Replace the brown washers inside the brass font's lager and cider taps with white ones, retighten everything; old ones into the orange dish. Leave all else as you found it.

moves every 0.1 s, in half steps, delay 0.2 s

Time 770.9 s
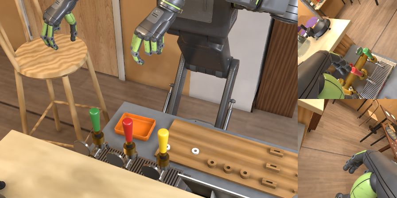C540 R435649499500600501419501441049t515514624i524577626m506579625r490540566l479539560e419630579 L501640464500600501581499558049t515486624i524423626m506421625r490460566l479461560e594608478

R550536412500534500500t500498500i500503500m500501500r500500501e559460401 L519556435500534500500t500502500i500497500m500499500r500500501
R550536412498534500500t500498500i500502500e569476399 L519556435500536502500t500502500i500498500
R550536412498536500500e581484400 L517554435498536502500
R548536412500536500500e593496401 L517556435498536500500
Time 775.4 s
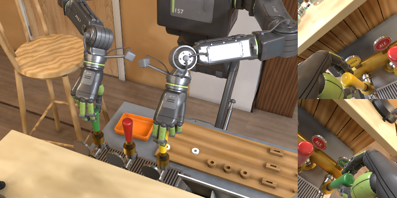C540 R460680453499600501474501403021t516530623i523565625m505567625r490541557l478541551e436628546 L510681429500600500527500596021t516471624i525434625m506436624r490459557l478459551e593630473

R502496502498420500500 L500496502500420498500
R502496502500420500500 L502496502500420500500
R502496500500420500500t502525491i498490497r500501499 L502496502500420500500t503473490r500499499
R504496500498440500500t501513497i499495499m500493498r500501500 L502496502500440500500t502487496i498507498m500505498
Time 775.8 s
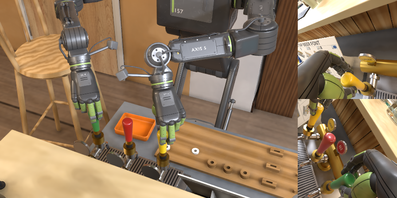C540 R460680453500600500527500404021t513529623i525564624m506567625r490542556l478541551e433633550 L509681430500600500472500596021t517471624i525434625m506436624r490458556l478458551e577630475

R504496502498472500500t500500499i500501500m500501500r500499500 L502496502500472500500t501500500i500499500m499500500r500501500
Rt499498500i500502500m500503500r500499500 Lt501502500i500497500m500498500r500501501
Rt499496500i500504500m500504500 L504496502t501504500i500496500m500496500
R504498502502520502500t499497500i500504500m500504500 L504498502502522500500t500505500i500495500m501494500r500501502l500501502
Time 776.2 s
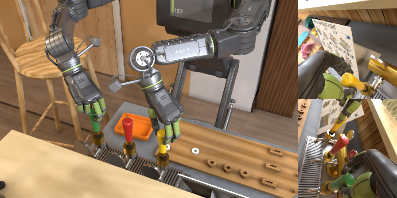C540 R459680453501600499564499423024t514527624i525565625m506568625r490542556l478541551e437638545 L509681430500600499435501576024t516473624i524433625m505435625r490458556l478458551e564631479

R502500502502554502500i500502500m500501500e483478519 L502500502502554500500i500497500l500502505e553492481
R502498502500574500500t500498500i500501500m500499500r500500502l500499501 L504500502500574502500t499502500r500501506l500501504
R504496502498578500500t501498500i499501500r500499504l500499503 L504498504500578502500i499500500r500501504l501502503
R504498502500578500500i499502500r500499503l501498504 L504498504502578500500l501501504e573496486
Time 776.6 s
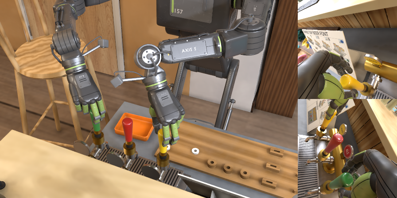C540 R459680453500600500542501409031t513524624i525569625m506572625r490542556l478541551e435635547 L509681429500600500457500590034t516478624i525428625m506429625r490459558l478460554e570630477

R502498500500582500500r500499506l501499505 L504498502502580500500r500500502l501500504
R502498500500588500500m500501500 L502498500500584502500r500500502
R504496500500590500500r500500504l500500502 L502500502500588502500r500500502
R502498500500588500500t501500501i500501501r500500502l500500502 L502500502500588500500r500500502l500500501e552510499
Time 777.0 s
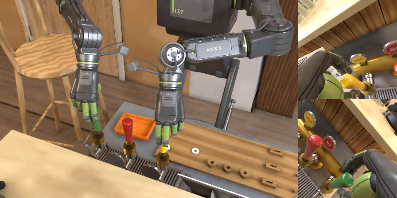C540 R459680453500600500483500401033t514522624i524571625m506571625r490540562l479539556e434628549 L509680430500600500517500598035t515478624i524428625m506429625r490460563l479461558e587629473

R502498502500588500500r500500502 L502498502500586500500r500500502
R500498502500586500500l500500502 L502496500502584502500
R500498502500582500500 L500498500502582502500
R502500502500582500500 L500498500500580502500e482524497
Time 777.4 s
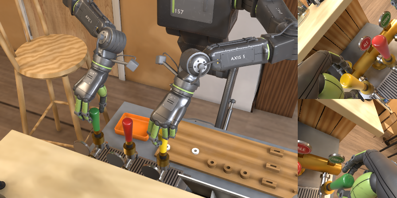C540 R460680453500600500426500433034t515522624i524572626m506572625r490540565l478539558e442625541 L509681430501600500574499567035t515478624i524428625m506429625r490460565l479461560e599632473

R502500504502584500500 L500498504498582500500
R502498504502572500500t500506500i500493500m500492500 L500498504498574500500t500493500i500508500m500507500
R502498504500540500500m500489500 L500498504500544502500t500497500i500502500m500501500
R500498504500512500500t500505500i500493500m500495500 Lt499500500i500501500m500501500
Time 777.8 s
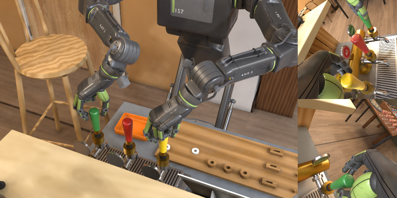C540 R460680452500600500401500488034t515523625i524571626m506571625r490540566l478539559e456627530 L510681429500600500599500513034t515478624i524429625m506429625r490460566l479461560e596637473

Rt500503499i500498499m500499499 L500496506i500501500m500504500
Rt501516496i499493498m500495497r500500498l501500499 Li500501500m500504500
Rt502527491i498489496m500488495r500500497l501500497 Lt500501500i501500500m500504500
Rt502522493i498490497m500489496r500500497 Li500499500m500505500
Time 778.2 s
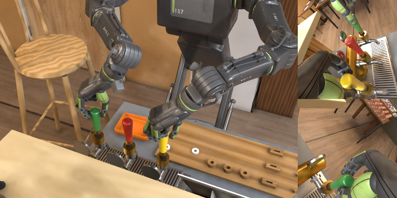C540 R460680453500600500400500500025t515526625i524565625m506567625r490540566l478539559e462628527 L509681430499600501600501500028t515476624i524432625m506434625r490460566l479461560e593639473

R500498502500490500500t502522493i498489497m499488496r500500497l501500497 L500498502500490498500t501488498i499506499m500505499r500500499l500500499
R500498504500458500500r500500497e461486524 L500498504500458498500t502478494i498512497m499508496r500500497l500500497
R498498506498428500500r500500497l501501498 L500498504498428500500t502478494m499508496l501500497
R498498506500420498500t501524492i498488496m500488495r500500497l500500498 L500496504498420500500t502479494i499510497m499511495r500500497
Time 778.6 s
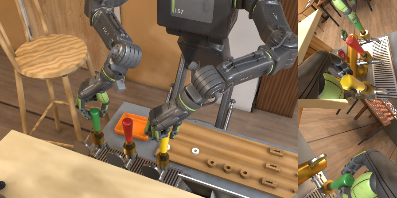C540 R460680452500600500400500492022t516528624i524564625m506566625r490540562l479539556e461628527 L509681429500600501600499508024t515474624i523435625m506436625r490460565l479461559e593639473

R498498504500420498500t501527490i498486495m500486494l500500498 L500496504500420500500t503477493i499512497m500512495r500500497l501499498
R498498502500418500500t501530488i498484494m500485493r500501497l500500498e441498551 L498496502502416500500t503479494i499511497l501500498
R500498502498414500500l500501498 L500496502500414500500r500500497l500500498
R500498502500414498500i498485495 L500498502500412500500t504476492i498512496m500513495l500500498
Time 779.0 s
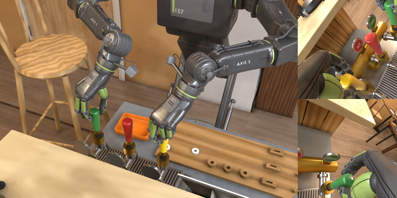C540 R460680453500600501423500437022t517528624i523564625m506565625r490540559l479540553e446626537 L510681430500600500578500563022t514473624i524436625m506437625r490460561l479460556e600634473

R500498504500414498500r500501499l500501499e462512540 L500498502500412500500t504473490i497513495m499514494r500499497l500500498
R500498502498416498500 L498496502500414500500t504471489i497514495m499515493l500499498
R500498502498418500500 L500496502500416500500l500499498
R500498502500420500500t500530489r499502499l500501500 L500496502500418500500t504472490r499499499
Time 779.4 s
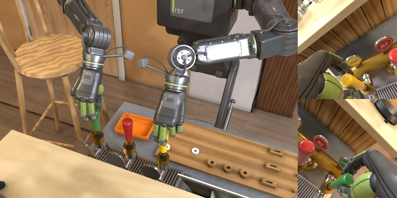C540 R460680453500600501477501403021t517528624i524564625m506565625r490541557l478541551e436627547 L510681430500600500524500597021t514473624i524436625m506437625r491460558l479460553e592629473

R500498502500420500500 L502496502500420498500e417498518
R500498502500420500500 L502496502500422498500
R502498502498420500500t500527490i498487495m500486494 L502496500500422500500t504474491i498513496m500513494r500499499l500499499
R504498502498442500500t500513497i499494499m500494498 L502496502500444500500t502488497i499506498m500506497
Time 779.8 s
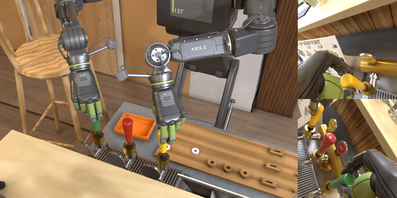C540 R459680453500600501536501407021t516528624i524564625m506565625r490543556l478542551e433633549 L509681430500600500464500593021t514473624i523436625m506437625r490459557l479459552e577629475

Rt500499500i500501500m500501500 L502496502500474500500t500501500i500499500m500499500r500501500l500501500
Rt500498500i500503500m500502500 L504496502t500503500i500498500m500498500r500501501l500501501
Rt500496500i500504500m500504500 L504496502500502500500t500504500i500496500m500496500
R502498502500524500500t499495500i500506500m500506500r500499502l500499501 L504498502500526500500t501504500i500494500m500494500r500500503l501500502
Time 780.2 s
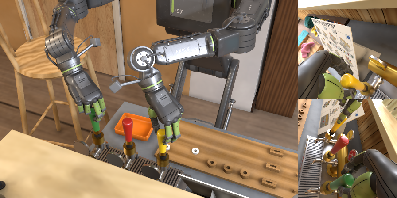C540 R459680453500600500564500423025t516526625i524565626m506567625r490543556l478542551e437637545 L509680429500600500435500576025t514474624i523434625m506435625r490459557l478459551e564630479

R502498500500556500500r500498506l501498505e481474525 L502500502500558500500i500496500r500501504l500500502e555490479
R502496502500574502500t499498500m500501500r500499504l500499503 L504498502500576500500t501501500r500502504l501501505
R504496502500578502500t499500500r501497504l501499505 L504498504500578500500r500500505l500501503
R504498502500580500500r501498504l501499504 L504500502500578502500l500500503
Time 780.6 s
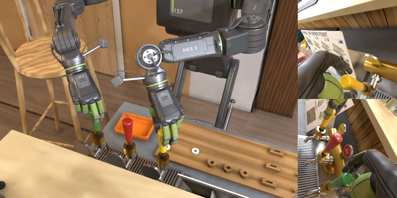C540 R459680453500600500548500412035t516522625i524571626m506572625r490542558l478541553e434635548 L509680429500600500452500588034t514478624i523429625m506430625r490460559l478460553e571629477

R504498500500584500500 L502500500500582502500r500499503l500500502e571504488
R502498500500586500500r500500502l500500502 L502498502502584502500r500500502
R502496500498588500500r499501501l500500501 L502498502502586502500l500500501
R502498500498588500500r499501501 L502500502500586502500r500500501l500500501e550508499
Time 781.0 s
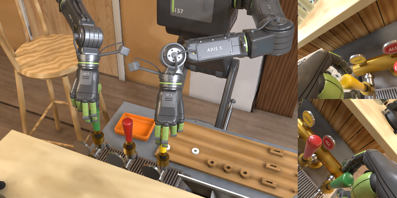C540 R460680453500600501481501402035t515522625i524571626m506571625r491539564l479539558e434626549 L509681430500600500520500598034t515478624i523429625m506429625r490460565l478460558e587629473

R502496500500588500500r500501501 L502498502500586502500
R502496502500584500500 L502494502500582502500
R502498504500582500500r500500501 L502498502500580500500
R502500504502580500500 L500498500500580500500l501501501
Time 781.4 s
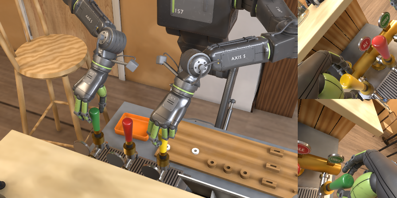C540 R459680453500600500425500434035t515522625i524571626m506571625r490540565l479539559e442623541 L509681430500600500575500566034t515478624i523429625m506429625r490460566l478460559e599631473

R502500502500580500500 L500498502500582500500
R502498502500572500500t500509500i500491500m500492500 L500498504498574502500t500493500i500508500m500508500
R502498504500542500500t500506499i499497499m500498499e547508474 L500498504498542502500t500496500i500501500m500502500e470506499
R500498506500512500500t500502500i500498500m500498500 Lt500500501i500501500m500501500
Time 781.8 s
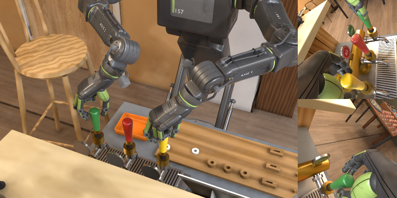C540 R460680453500600500401500488034t515522625i524571626m506571625r490540566l479539559e456625530 L509681429500600501599500513034t515478624i523429625m506429625r490460566l479461560e596637472

Rt500504499i500498499m500498499 Lt500502500i500501500m500505500
Rt501515496i499491498m500491497r500501498l500500499 Li501500500m500505500
Rt503527491i498486496m499486495r500500497l500500497 Li500499500m500505500
R498496502500490500500t503530488i498485495m499485494r500500497l501500497 L500498502500490500500t501491498i500504499m500502498r500500499l500500499
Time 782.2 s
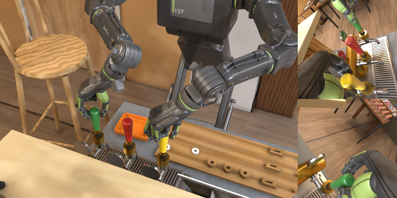C540 R460680453500600500400500500025t515527624i524566625m506568625r490540566l479539559e462626527 L509681430500600500600500501027t515476624i524433625m506435626r490460566l479461560e593638473

R500496502500458500500r500500497 L500498502500458500500t501483496i499508498m500505497r500500497l500500497
R500496502500430500500t503529489r500500497l501501498 L502498504500430498500t501485497l501500497
R500496506500420500500r500500497l500500498e434486547 L500496506500422500500t502486496i499507498m500507497r500500497
R500496504498420498500t502528489r500500497l500500498 L498496506500422500500t503483496i499508498m500509497r500500497l501499497
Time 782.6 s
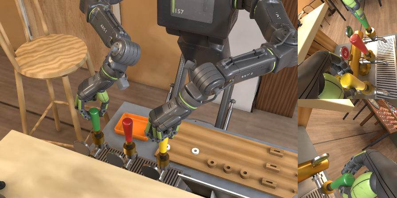C540 R460680452500600501402500479021t516529624i524565625m505567625r490540562l479539556e458625529 L510681429500600500598500522023t514473623i524434625m506436625r490460564l479461558e596637473

R498496502498420498500r500501497l500500498 L500496504500418500500t503479494i498510497m499511496r500500497
R498496502500416500500 L500496502500414500500r500500497l500500498
R500496504500414500500r500501498l500501498e454510544 L500496500500412500500t503477493i498512497m499512495r500500497l500500498
R500496502500416498500e464506538 L498496502500414500500t504474491i498514496m500513494l500500498
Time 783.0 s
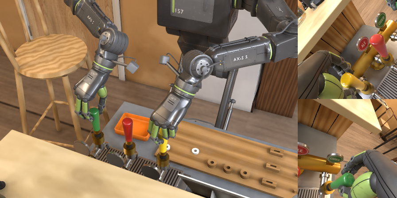C540 R460680453500600500433500426021t516529624i524565625m505566625r490541558l479540553e443624540 L510681430500600500568500574022t515472624i524434625m506436625r490460561l479460555e599630473

R500496502498416498500 L500496502500414500500t504473490m500514494r500499498l500499498
R500496502498418498500r499501499l500501499e479524521 L500496502500416500500i498514495
R500496502500420500500 L502496500500418500500r499499499l500499499
R502496500500420500500 L502496500500420500500
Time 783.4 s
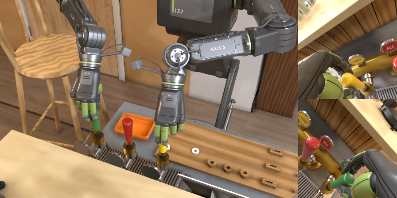C540 R460680453500600500491500400021t516529624i524565625m505566625r490541557l478541552e434626549 L509681430500600500510500600021t515472624i524435625m506437625r491460558l479460552e589627473

R502496502498420500500t501528489r500502499 L502496502500420500500r499499499l500499499
R502496502498420500500t501527490i498486496m500486495r500501499 L502496502500422500500t503474490m499513494r500499499
R504496502498440500500t500513496i499493498m500493498 L502496502500442500500t501487496i499506498m500506497
R506496502500472500500t500499500i500501500m500500499r500499501 L502496502500472500500t500501500i500499500m501500500r500501501l500501501
